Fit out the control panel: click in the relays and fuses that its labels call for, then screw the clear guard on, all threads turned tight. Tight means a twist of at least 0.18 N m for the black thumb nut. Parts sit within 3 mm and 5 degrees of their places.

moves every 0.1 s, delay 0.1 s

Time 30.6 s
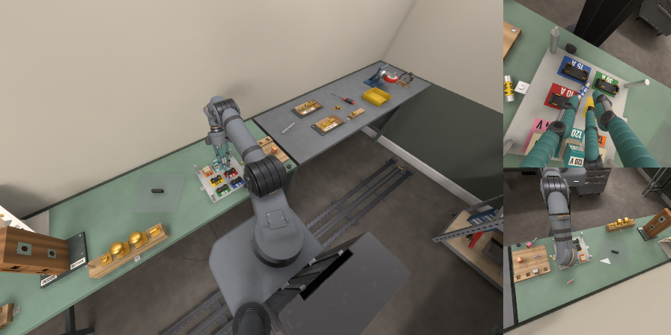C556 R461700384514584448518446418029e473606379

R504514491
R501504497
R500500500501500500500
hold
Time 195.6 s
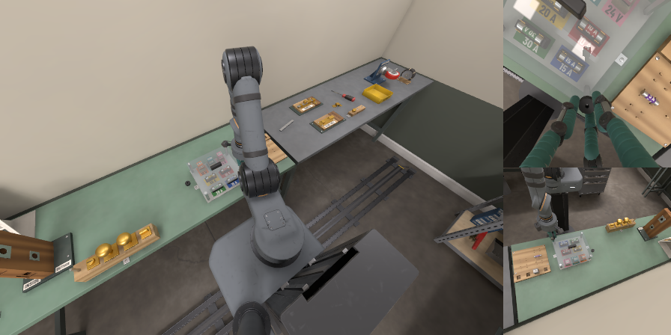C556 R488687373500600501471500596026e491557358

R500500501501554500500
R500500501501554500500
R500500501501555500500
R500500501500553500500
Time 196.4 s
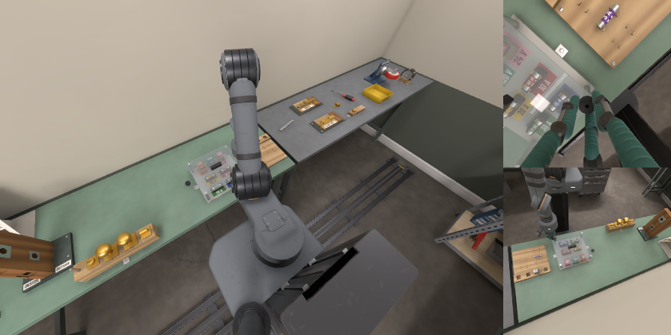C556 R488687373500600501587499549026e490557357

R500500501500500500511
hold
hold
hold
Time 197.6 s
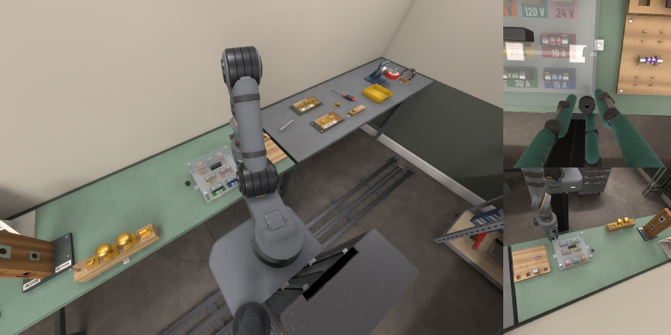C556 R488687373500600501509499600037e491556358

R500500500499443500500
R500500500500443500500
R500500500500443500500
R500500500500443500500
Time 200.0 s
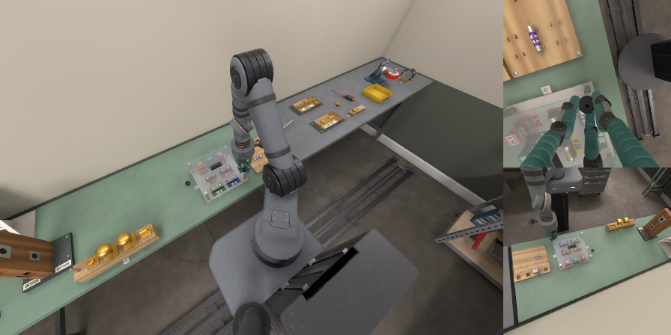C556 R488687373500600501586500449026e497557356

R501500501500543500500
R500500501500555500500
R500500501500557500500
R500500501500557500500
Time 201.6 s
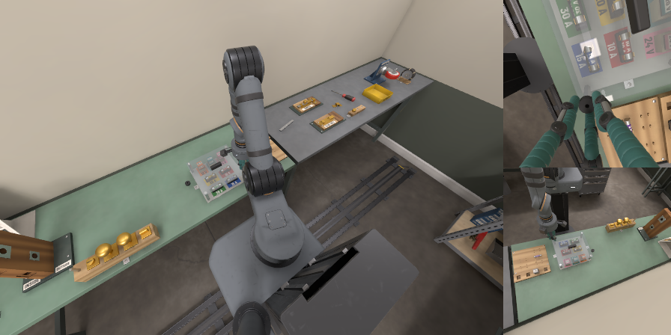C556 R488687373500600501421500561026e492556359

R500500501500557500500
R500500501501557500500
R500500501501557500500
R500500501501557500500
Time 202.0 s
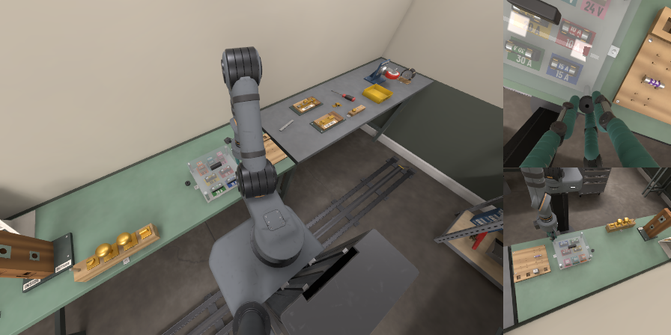C556 R488687373500600500496500600026e490556358

R500500501500557500500
R500500501500557500500
R500500501501556500500e499500499
R500500501501538500500
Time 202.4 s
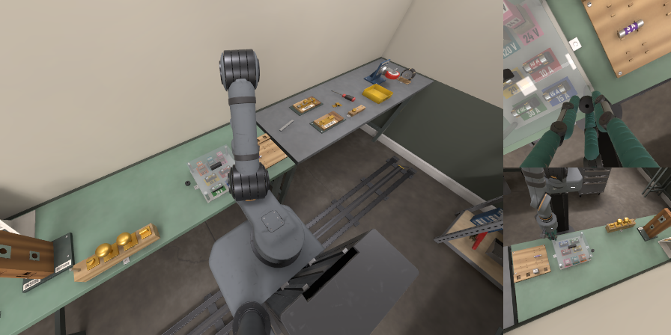C556 R488687373500600500574500567026e489557356

R500500501500515500500
hold
hold
R500500501500499500511
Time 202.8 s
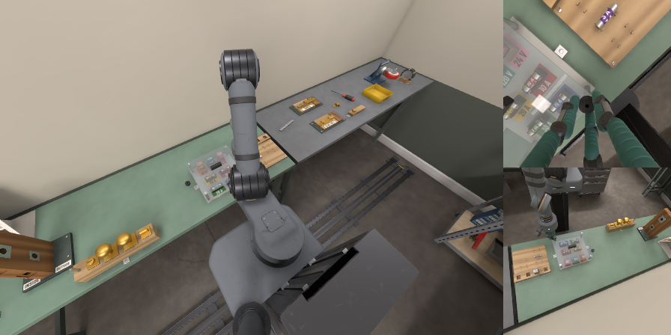C556 R488687373500600501588500548026e489557357

hold
hold
hold
R500500499500491500500
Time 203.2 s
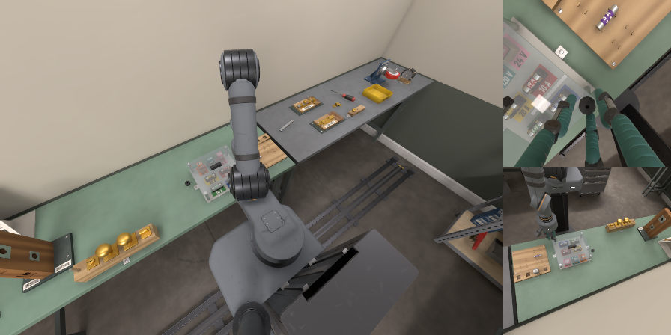C556 R488687373500600501588500548037e489557356

R500499499500469500500
R500499500500450500500
R500500500500443500500
R500500500500443500500
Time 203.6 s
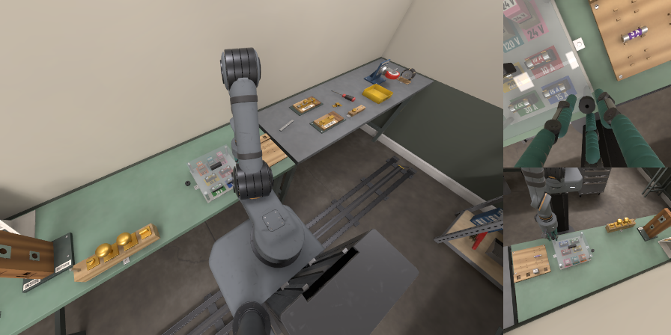C556 R488687373500600501551499586037e490556357

R500500500500443500500
R500500500500443500500
R501500500500443500500
R501500500499443500500
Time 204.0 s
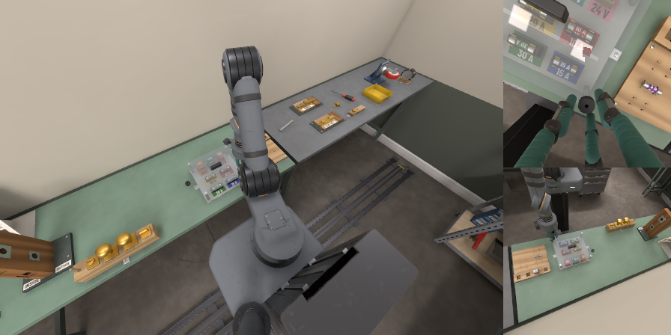C556 R488687373500600501466499594037e491556358

R500500500499443500500
R500500500500443500500
R500500500500443500500
R500500500500443500500
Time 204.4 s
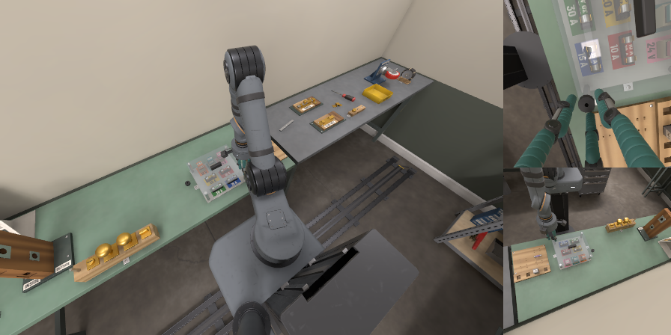C556 R488687373500600501406500535037e492556358

R500500500500443500500
R500500500500443500500
R500500500500443500500
R500500500499443500500
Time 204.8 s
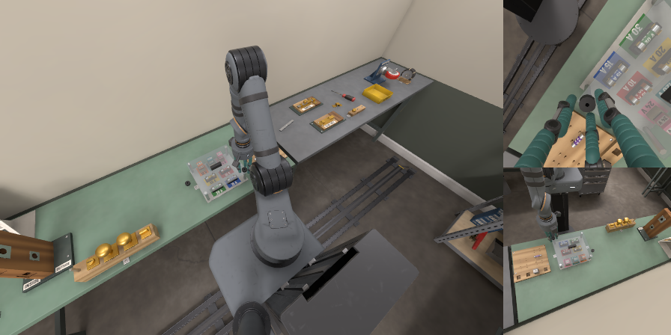C556 R488687373500600501413501450037e493556358

R500500499499443500500
R500500500500443500500
R500500500500443500500
R500500500500443500500
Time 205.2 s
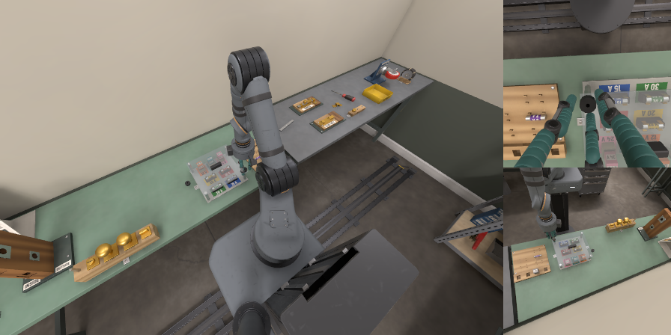C556 R488687373500600501482501402037e495557357

R500500500500443500500
R500500500500443500500
R500500500500443500500
R500500500500452500486
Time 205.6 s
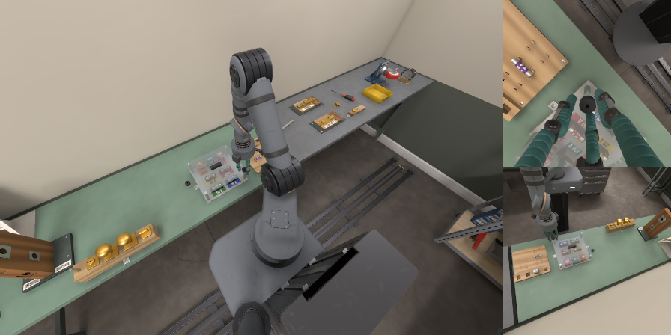C556 R488687373500600501564501423037e496557356

R500500500500474500500
hold
R500500500
hold
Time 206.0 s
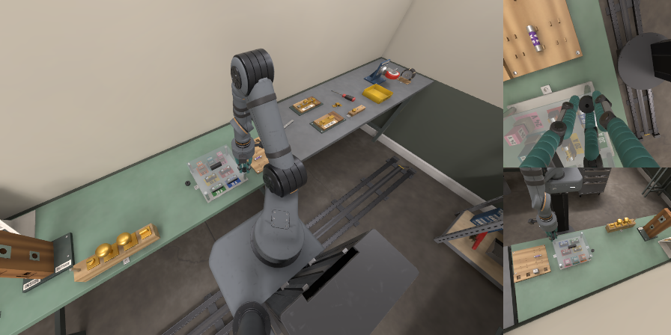C556 R488687373500600501586501449027e497557356

hold
R501500501500509500500
R501500501500532500500
R501500501500551500500
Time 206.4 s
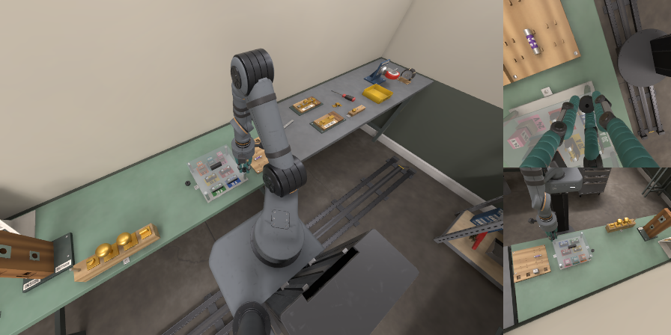C556 R488687373500600501579501439026e497557356

R501500501500557500500
R501500501500558500500
R501500501500559500500
R501500501500558500500
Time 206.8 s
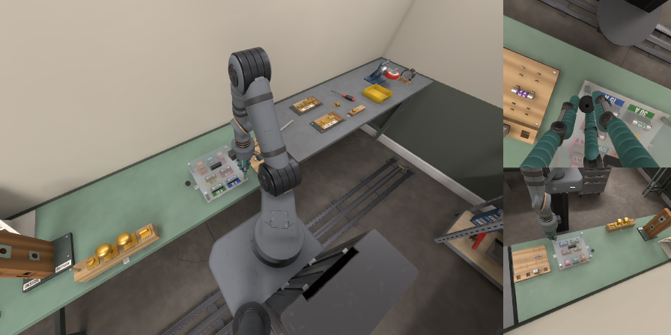C556 R488687373500600501506501400026e496557357

R501500501500558500500
R501500501500559500500
R501500501500559500500
R501500501500558500500
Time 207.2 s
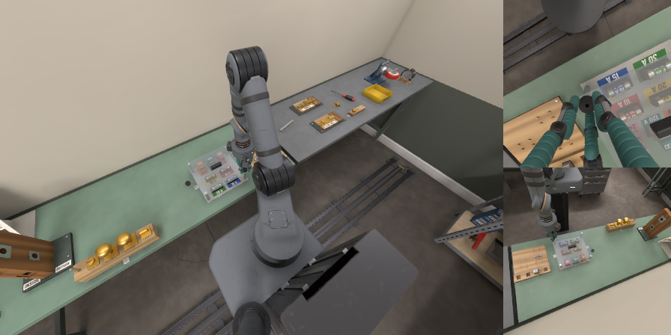C556 R488687373500600500427500432026e494557358

R501500501500558500500
R501500501500558500500
R501500501501558500500
R501500501501558500500
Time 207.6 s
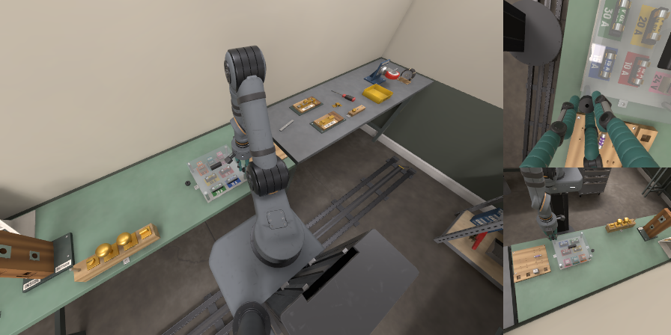C556 R488687373500600500401500513026e493556359

R500500501500558500500
R500500501500558500500
R500500501500558500500
R500500501500558500500
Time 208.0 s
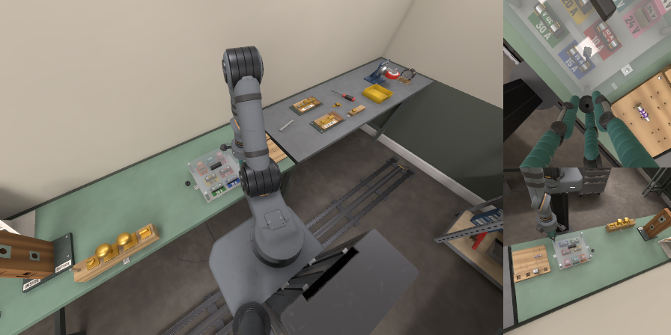C556 R488687373500600500447500585026e491556358

R500500501501557500500
R500500501501558500500
R500500501500558500500
R500500501500558500500
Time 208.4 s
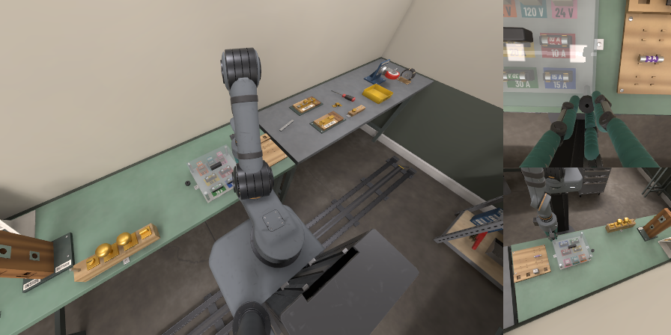C556 R488687373500600500532500595026e490557357

R500500501500557500500
R500500501500548500500
R500500501500526500500
hold
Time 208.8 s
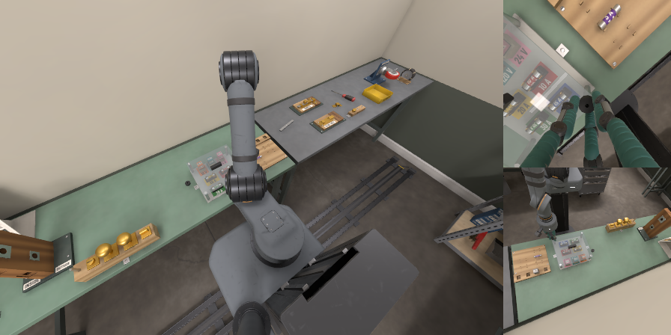C556 R488687373500600500588500547026e489557356

hold
R500500501500500500511
hold
hold
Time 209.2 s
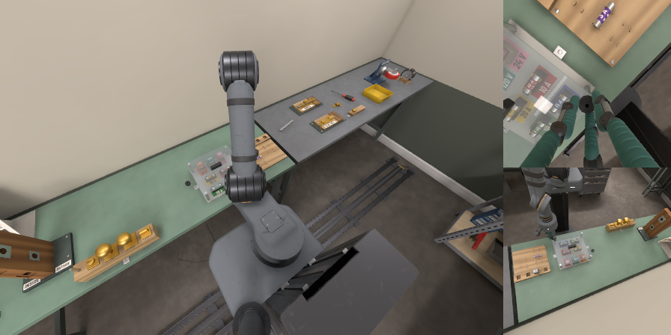C556 R488687373500600500590500544028e489557356

hold
R500500499500498500500
R500500499500480500500
R500500500500458499500
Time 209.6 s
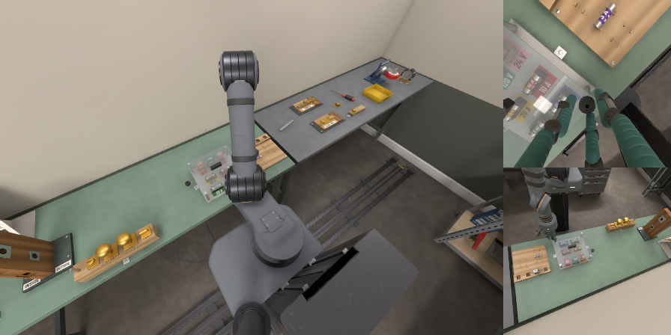C556 R488687373500600500587500549037e489557355

R500500500500447499500
R500500499500444500500
R500500500500444500500
R500500500500444500500
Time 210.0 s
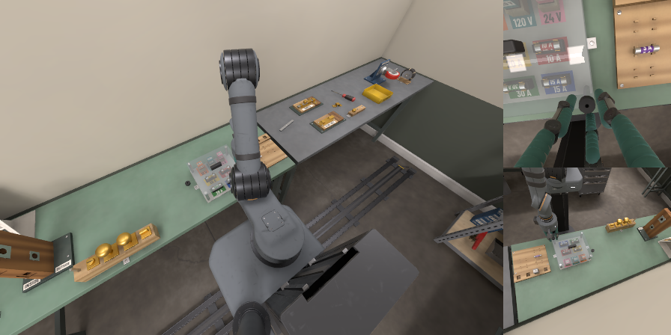C556 R488687373501600501525499597037e489557357

R500501499499444500500
R500501500499444500500
R500500500500444500500
R500500500500444500500
